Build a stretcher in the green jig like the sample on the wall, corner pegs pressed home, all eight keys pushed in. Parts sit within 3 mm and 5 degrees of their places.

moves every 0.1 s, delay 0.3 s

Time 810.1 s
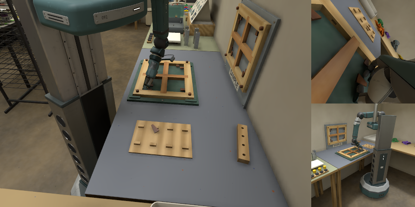C538 R492639466477597506474500404013t517527607i517567607m506543574e497501474

hold
Ri500495501
Ri500495500
Rt500502500i500495500
Rt500498500i501495500
Rt500498499i500499499
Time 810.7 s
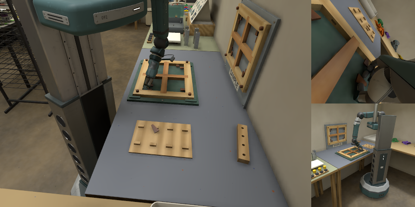C538 R492639466477597506474500404007t518531607i518562608m506543574e497501474

Rt500501498i500498498m500500498
Rt500503498m500500497
Rt500504499i500497499m500500497
Rm500500497
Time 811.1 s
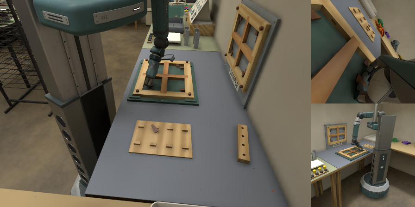C538 R492639466477597506474500404006t518530606i518559608m506543574e497501474

Rt500503499i501496499m500500497
R500498499t500504498i501494498m500500497
R500493499t500505498m500500497
R500488500i501493497m500500497
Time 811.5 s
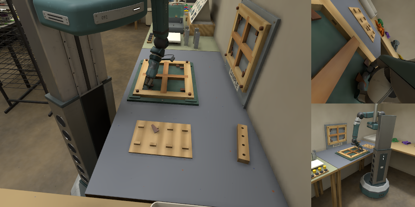C538 R492639466477597506474500404004t518533606i518559607m506544571e497501474

R500482500
R500484500m500500497
R500492500
hold
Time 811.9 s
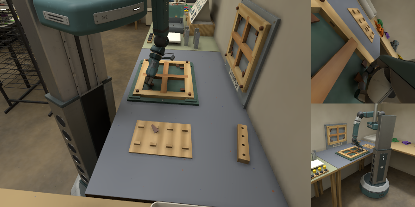C538 R492635466477597507474500404003t518533606i518558608m506544567e497496474

Rm500501498
hold
R498493498
R496481495
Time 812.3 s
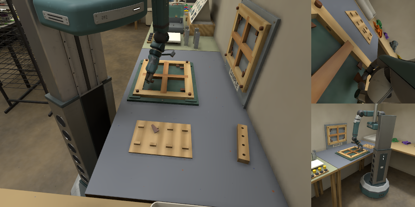C538 R492632466477597506474500404003t518533607i518558608m506544564e497494474

R489477485
R479483470499500499500
R471492460499500498500
R469498458499499498500
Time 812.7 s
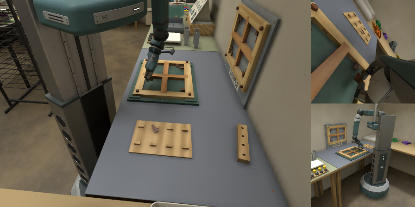C538 R490626463478597506474500403003t518533607i518558608m506545563e496487474

R475505466
R485514479
R493515489500500500500
R498508496500500500500
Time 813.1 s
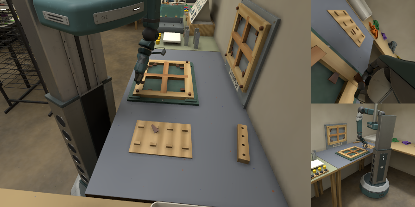C538 R477625447480598505475500403003t518533607i518558608m506545563e493484476

hold
R500500500
hold
R500501500
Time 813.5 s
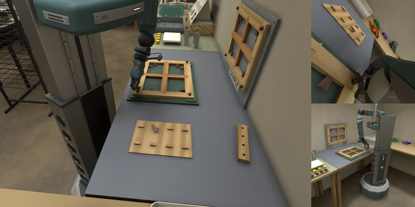C538 R476629444480598505475500403003t518533607i518558608m506545563e493488476

R500503500
R499505500
R499505500
R500504501
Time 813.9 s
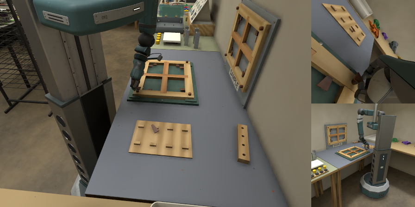C538 R476629444480598505475500403003t518533607i518558608m506545563e493489476

hold
hold
hold
Rt500503499i500497499
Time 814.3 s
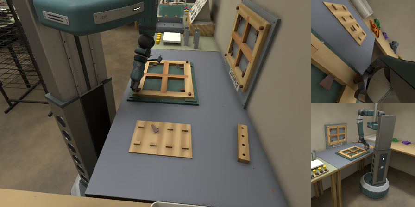C538 R476631445480598505475500403003t518533607i518558608m506545563e493491476

Rt501500500i500499500
Rt500498500i500502500
Rt500495501i500505500
Rt499490501i499511500m500499503
Rt499493501m500500506
Rt499497499m500500506
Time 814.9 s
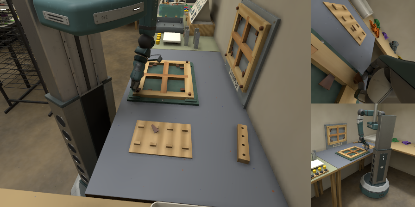C538 R476631445480598505475500403005t518532607i518558608m506545563e493491476

Rm500500506
R500497500m500499505
R500491501m500499504
R500487501m500500503
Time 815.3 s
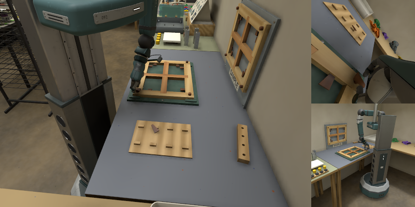C538 R476631445480598505475500403017t517524607i517568608m506544569e493491476

R500485501
R499488500500500500500
R500494500
hold
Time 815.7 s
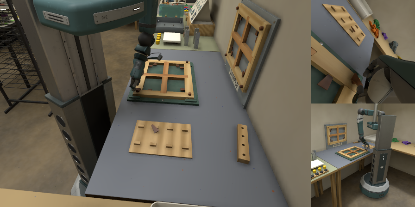C538 R476627445480598505475500403016t517525607i517569608m506543574e492486476

R500500500
hold
Rt500499501i499501502
Rt501494508i498509510
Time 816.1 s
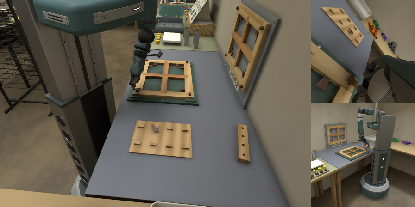C538 R476625445481598505475500403016t517525607i517569608m506544574e492484476

Rt502481516i497522516
Rt502471516i499529514
Rt500471509i501523506
Rt497480501i501515499
hold
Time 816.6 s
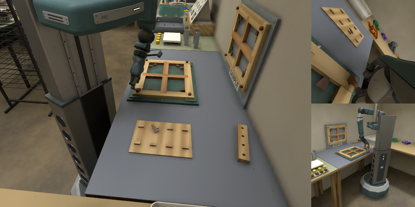C538 R476625445481598505475500403028t518518615i515579619m506544574e492484476

hold
hold
hold
hold
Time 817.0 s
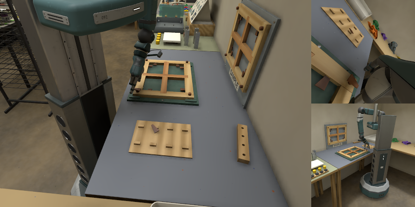C538 R476625445481598505475500403070t516489623i515603625m506544574e492484476

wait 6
R501501500t500513501i500491501
R501502499t500516501i500487501
R501502499499500501500t499515501i500488501
R501502499t499512500i500494499
Rt500513500i500493499
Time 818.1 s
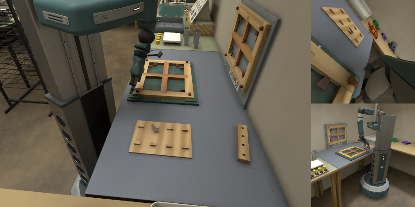C538 R476625445480598505475500403057t516498624i515596627m506544574e493485476

Rt500513500i500491499
R501500500t500511500i500490500
Rt500510500i500488500
R500500500500500500500t500508500i500488500
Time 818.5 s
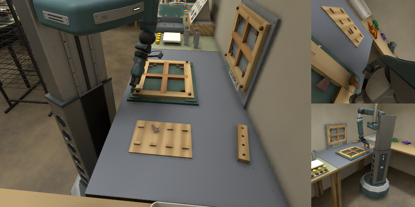C538 R476626445479598504475499403036t515513624i515585625m506544574e493486476

R500500500t500504500
Rt500502499m500500499
Rt500502500i500496500m499500500
Rt500502500
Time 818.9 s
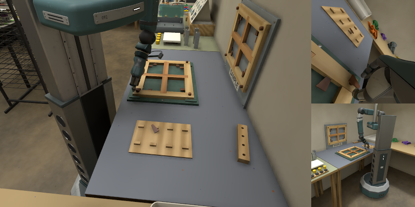C538 R476626445479598504475499403019t515523625i515571625m506544574e493486476

Rt501506499i501493499m500500498
Rt500501500i500498500m500500501
Rt500504499i500495499m501500500
Rt499499501i499502501m500500502
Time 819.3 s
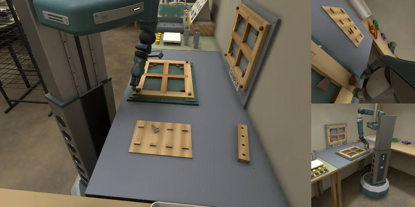C538 R476626445479598504475499403015t515526624i516567625m506544573e493486476

Ri499502500
hold
Rt500499500
hold
hold
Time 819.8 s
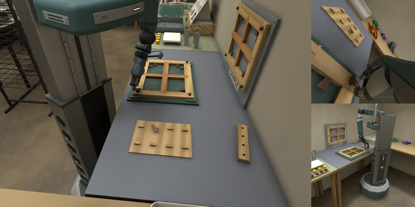C538 R476626445479598504475499403014t515526625i515567625m506544575e493486476

R500502500
R500505500501500500500
R500507500
R500506500
R500503500
R500501500
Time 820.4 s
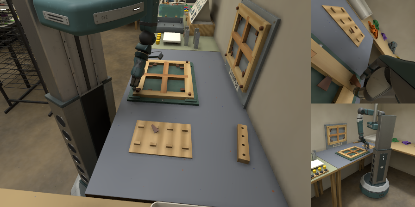C538 R476628445479598505475500403014t515526624i515567625m506544575e494487476

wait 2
Rt500506500i500496500
hold
Ri500496500
Rt500505500i500495500
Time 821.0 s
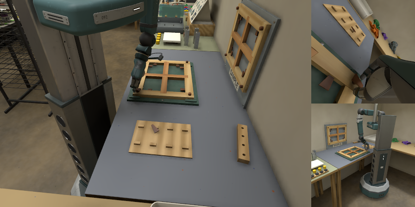C538 R476628445479598505475500403014t515526624i515567625m506544575e494488476

Rt500504500
Rt500504500i500495500
hold
Rt500501499i500499499m500500499
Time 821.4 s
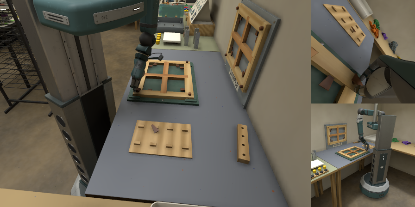C538 R476628445479598505475500403005t515533624i515562625m506544575e494488476

hold
Rm500500498
hold
hold
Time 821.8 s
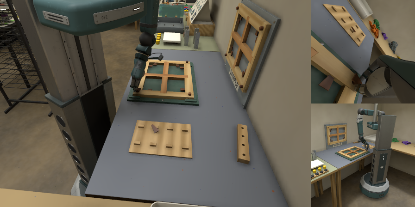C538 R476628445479598505475500403003t515534625i516560625m506544574e494488476

R500496500
R500491500
R501490501500499501500i500499500
R504492504500498503500
R511498512501497506500
